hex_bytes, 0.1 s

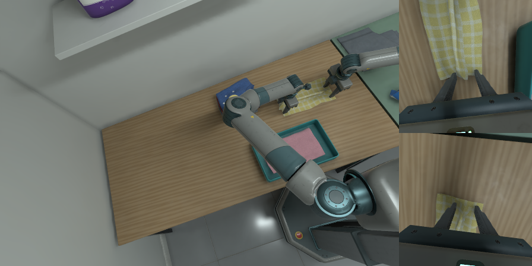R 488 1185 675, -2 100 9, 30 10 -95, 56. L 234 1186 602, -3 100 9, 30 9 -95, 56. Base. Camera 1207, -19 91 37, 98 20 0

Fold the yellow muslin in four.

8048187C97F77F78008FE8028167CF7E48047FF90D800800800
